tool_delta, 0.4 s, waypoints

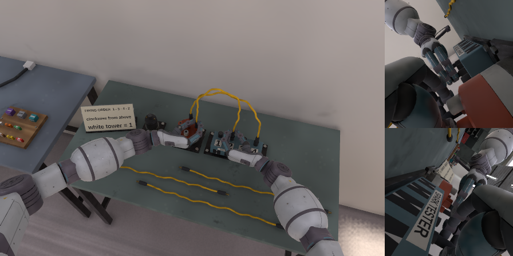R 155 1028 665, -14 0 99, -99 0 -14, 10, tips 21 42 153, 34 74 155, 10 71 154. L -5 1012 705, 64 -1 77, -77 0 64, 10, tips 20 -45 152, 34 -77 155, 8 -74 154. Camera 1149, -1 83 56, 100 2 0

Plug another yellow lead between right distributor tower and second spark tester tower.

R504500499499501500505t501498500i500502500m499505500 L506501500500501500510t502507501i500499500m501495500
